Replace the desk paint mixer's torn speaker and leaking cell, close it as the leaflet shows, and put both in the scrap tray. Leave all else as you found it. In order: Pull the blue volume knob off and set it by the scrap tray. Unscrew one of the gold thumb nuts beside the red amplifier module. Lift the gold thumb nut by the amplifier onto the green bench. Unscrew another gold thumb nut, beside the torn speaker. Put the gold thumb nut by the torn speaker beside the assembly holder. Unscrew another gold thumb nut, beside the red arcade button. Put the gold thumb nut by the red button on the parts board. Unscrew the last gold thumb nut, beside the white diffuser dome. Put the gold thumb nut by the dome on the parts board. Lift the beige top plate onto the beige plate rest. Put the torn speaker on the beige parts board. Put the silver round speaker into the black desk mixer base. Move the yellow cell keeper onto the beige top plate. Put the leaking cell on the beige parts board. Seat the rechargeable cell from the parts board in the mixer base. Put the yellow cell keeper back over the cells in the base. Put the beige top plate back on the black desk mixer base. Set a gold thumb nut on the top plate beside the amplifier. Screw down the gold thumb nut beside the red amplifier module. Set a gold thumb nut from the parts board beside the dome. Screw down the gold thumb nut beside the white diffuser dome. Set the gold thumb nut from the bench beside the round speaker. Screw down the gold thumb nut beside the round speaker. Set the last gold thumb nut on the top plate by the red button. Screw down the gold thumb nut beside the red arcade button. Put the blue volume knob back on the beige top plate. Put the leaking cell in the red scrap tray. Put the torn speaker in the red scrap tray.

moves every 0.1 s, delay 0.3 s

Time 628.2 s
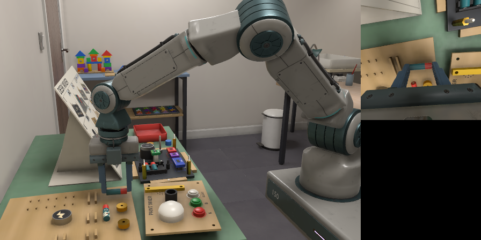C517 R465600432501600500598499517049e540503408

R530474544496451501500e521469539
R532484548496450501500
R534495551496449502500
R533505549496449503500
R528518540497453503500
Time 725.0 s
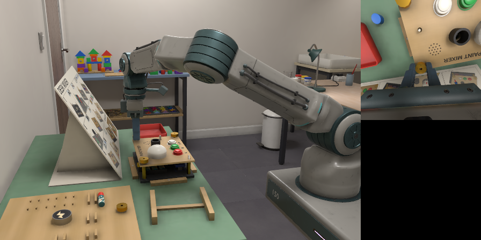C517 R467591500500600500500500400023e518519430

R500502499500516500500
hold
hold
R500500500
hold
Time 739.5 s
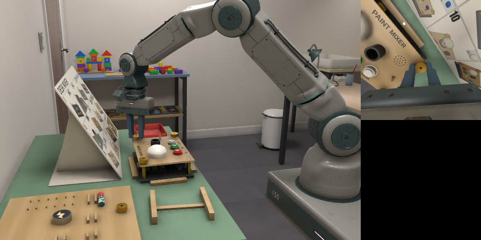C517 R467591500500600500409501542024e535496458

R499500500500563500500
R499500500500564500500
R499500501500564500500e490512482
R499500501500564501500
R499500501500564501500
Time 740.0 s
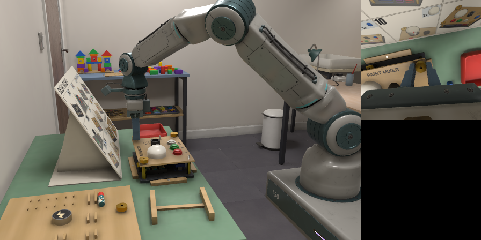C517 R467591500501600500499500600024e531499450

R499500501500564501500e490513484
R499500501500564500500
R499500501500564500500
R500500501500564500500e491516485
R500500501501564500500
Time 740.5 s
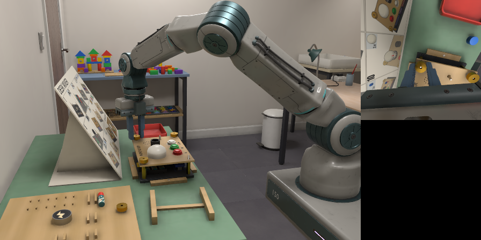C517 R467591500501600499590500544024e526505441

R500500501501563500500
R500500501500563500500e491518487
R501500500500563500500
R501499500500564500500
R501500500500563500500e492517490
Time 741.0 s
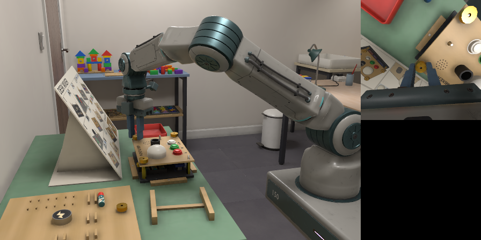C517 R467591500500600499578499438024e521513435

R501500500500563500500
R500500499500563500500
R500500499500559500500e494517493
R500500499500538500500
hold
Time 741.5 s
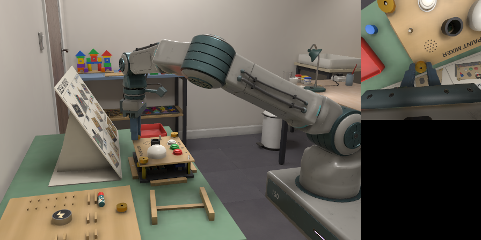C517 R467591500500600500477499403024e517522429

hold
hold
R501500499500475500510
R501500499500450499507e505487504
R500499500500438500500
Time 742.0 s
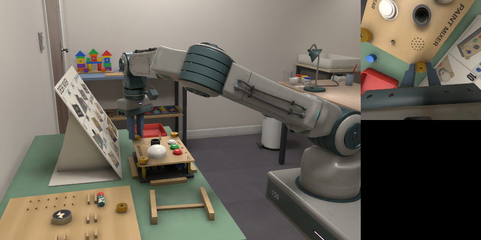C517 R467591500500600500437500422024e516526428

R499499501500437500500e506485507
R500499500500437500500
R500500500500437500500
R500500501500438500500e508484510
R501500501500438500500
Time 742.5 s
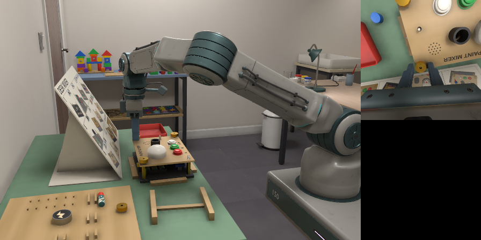C517 R467591500500600500522499402031e518520430

R500500500500437500500
R500499501500437500500e509485512
R500499500500438500500
R500500499500438500500
R500499500500437500500e509486512
